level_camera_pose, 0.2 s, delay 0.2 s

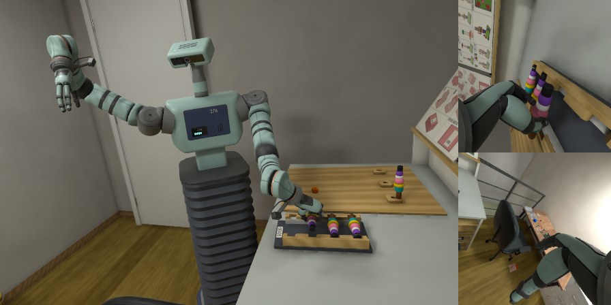R -484 52 863, 0 100 0, 19 0 -98, 81, tips 13 -10 103, 18 89 104, 3 90 105. L 202 490 798, 12 87 48, -97 0 25, 13, tips 13 -21 104, 13 -56 105, 5 -37 53. Base. Camera 565, -4 29 96, 99 13 0
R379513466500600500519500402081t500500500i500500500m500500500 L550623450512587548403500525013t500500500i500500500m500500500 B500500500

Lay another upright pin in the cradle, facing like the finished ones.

L551626451513586550403500525000t503475491i505525490
